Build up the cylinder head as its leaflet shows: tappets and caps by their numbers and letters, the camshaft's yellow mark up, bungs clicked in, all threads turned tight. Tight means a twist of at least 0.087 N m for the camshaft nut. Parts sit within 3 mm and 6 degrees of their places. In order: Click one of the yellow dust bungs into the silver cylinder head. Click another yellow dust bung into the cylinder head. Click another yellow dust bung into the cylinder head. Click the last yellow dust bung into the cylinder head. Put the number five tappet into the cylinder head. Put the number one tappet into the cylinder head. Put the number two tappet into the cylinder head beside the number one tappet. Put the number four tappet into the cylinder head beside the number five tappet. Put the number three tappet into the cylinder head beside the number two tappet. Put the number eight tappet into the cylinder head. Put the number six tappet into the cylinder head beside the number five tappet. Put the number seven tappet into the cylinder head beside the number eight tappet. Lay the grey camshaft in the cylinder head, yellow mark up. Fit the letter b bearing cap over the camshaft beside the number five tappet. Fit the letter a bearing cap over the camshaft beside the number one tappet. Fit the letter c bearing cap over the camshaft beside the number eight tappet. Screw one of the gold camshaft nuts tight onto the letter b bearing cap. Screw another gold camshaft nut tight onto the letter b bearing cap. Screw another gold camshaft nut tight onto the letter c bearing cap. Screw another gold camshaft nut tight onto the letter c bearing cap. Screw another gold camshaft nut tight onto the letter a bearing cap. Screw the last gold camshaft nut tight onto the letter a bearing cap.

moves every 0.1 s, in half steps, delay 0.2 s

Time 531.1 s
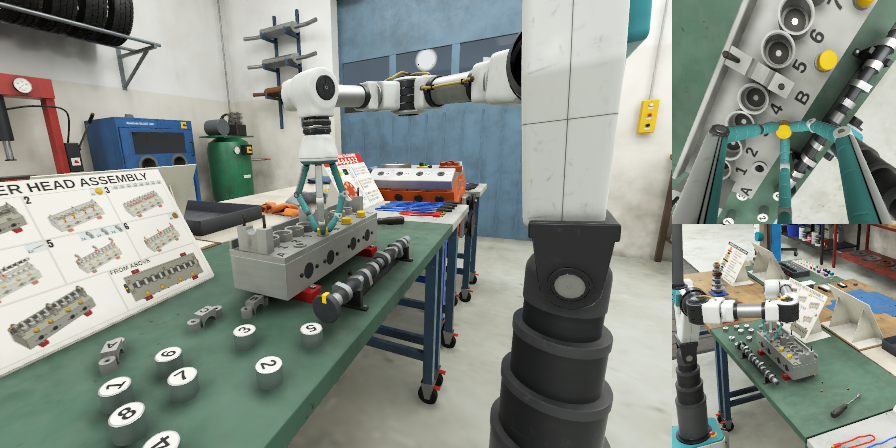C514 R491545428501600501587500451018t500484698i513508699m488509699e553468490

Rt500498500i501501500m498501500
R501498498t500496500i502501500m497501500
Rt500497500
Rt500499500i503502500m497501500
Rt500499501i503501500m497501501
R501496498t500498501m497501501
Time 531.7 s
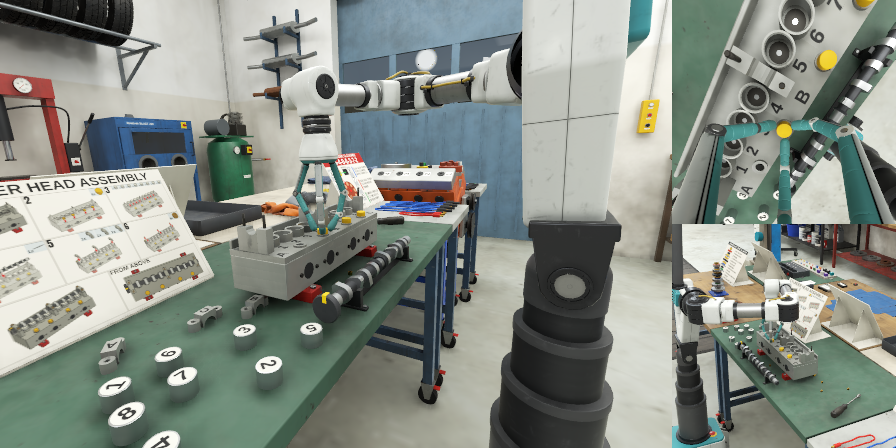C514 R491545428501600501587500451027t500479698i517510699m484511699e553468490

R501484498
R501464498i501500500m498500500e504476501
R501442496t500499500
R501426496
R501430496
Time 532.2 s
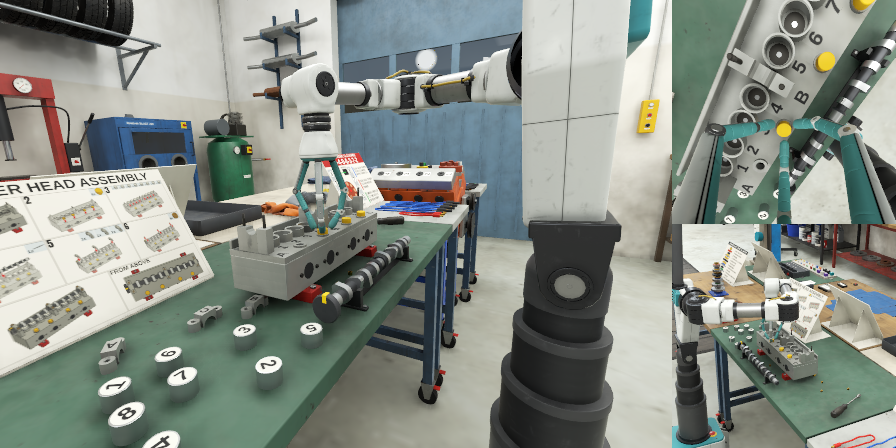C514 R491543428501600501587500451032t500478699i520511699m481512700e553466490

R501444498
R501468498
hold
hold
hold
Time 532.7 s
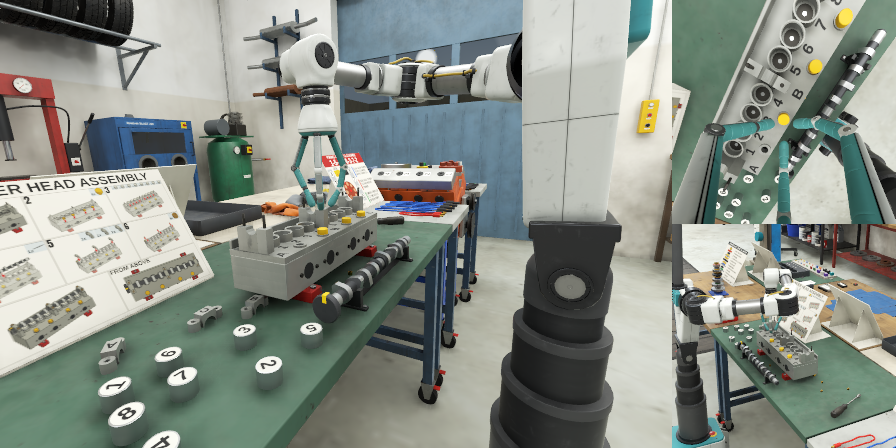C514 R491530428500600501587500451033t500477699i520511699m480511700e553460490

hold
Rt500515503i496499503m503498503
Rt500546501i493499509m506496509
Rt500575489i483496511m514491511
Rt500579474i479494508m519488508
Rt500553474
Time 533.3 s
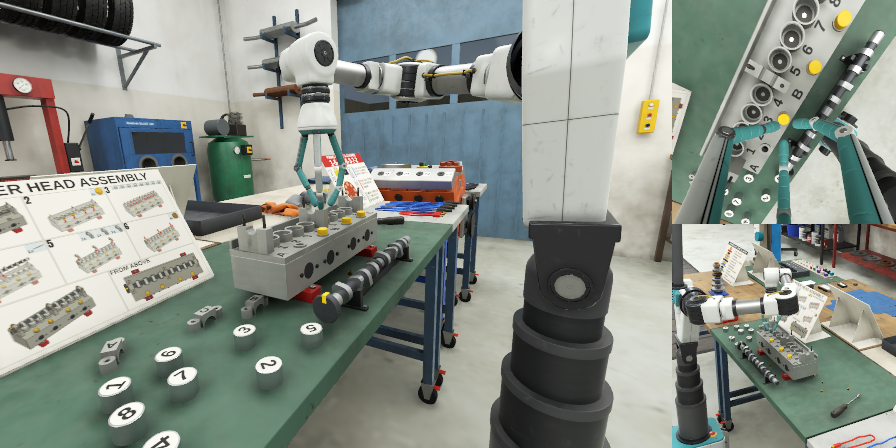C514 R491530428501600501587500451018t500496703i518511704m481510704e553460490

hold
Rt500502499i496498499
Rt500489509i460473478m545476475
Rt500467521i418445386m584455384
Rt500454522i456467309m543480308
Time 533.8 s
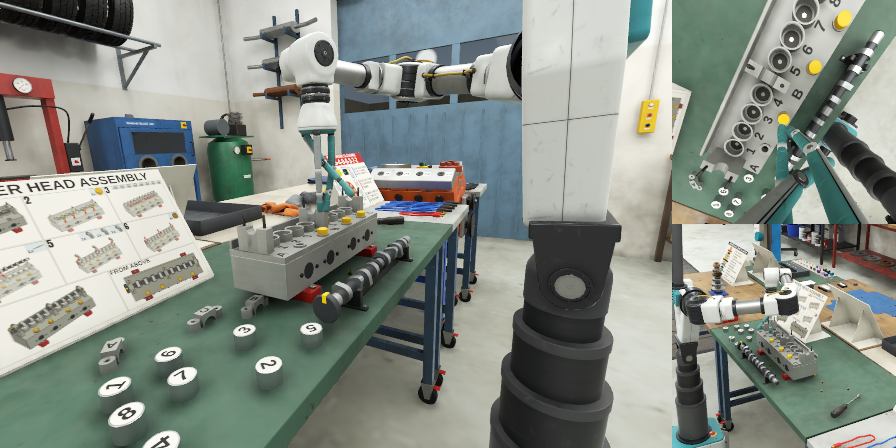C514 R491530428501600501587500451045t500575676i499508713m499497712e553460490

Rt500451519i522508319m468527325
Rt500455517i541532366m454542383
Rt500447525i534529400m463530430
Rt500449526i523524415m476518445
Rt500447529i521525417m481517450
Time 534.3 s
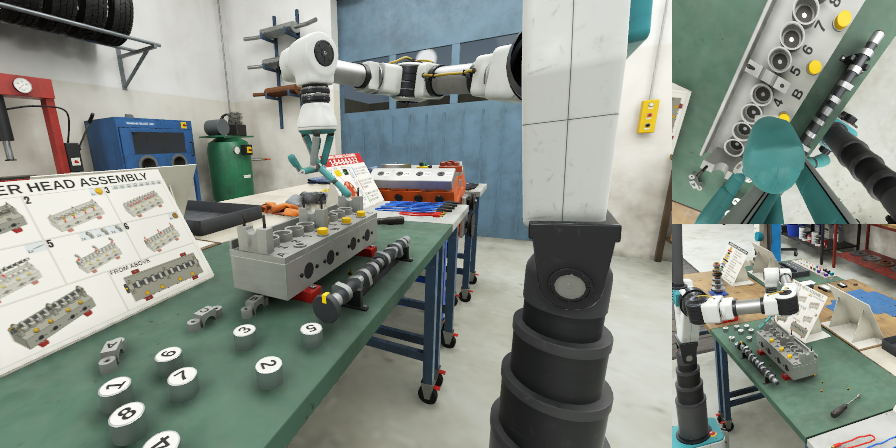C514 R491530428501600501587500451102t500569675i456466592m540476557e553460490

R503496499t500445530i520525419m482515452
R505488515500504500500i521523421m482515453
R511480538499508502500t500443533
R519476577497516501500t500443534i522523420m482515454
R527480608497524501500t500442534i521522421m480517452
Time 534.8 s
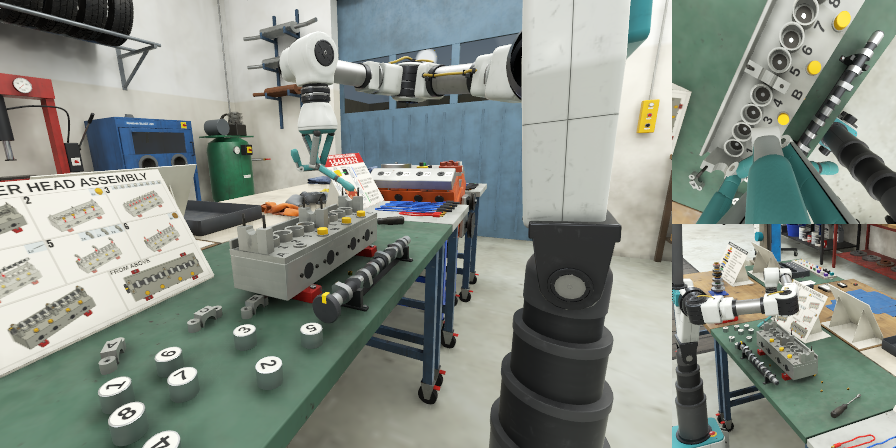C514 R491530429501600501587500450098t500576663i460467587m532481553e554459490

R534486634496532502500t500440536i520523423
R537492644494538501500t500441536i520523424m479517452
R540496648494544501500t500433541i523522422
R537498648496546499500t500440538i522521423m482518454e606510524
R536500650496550499500t500436541i520521425
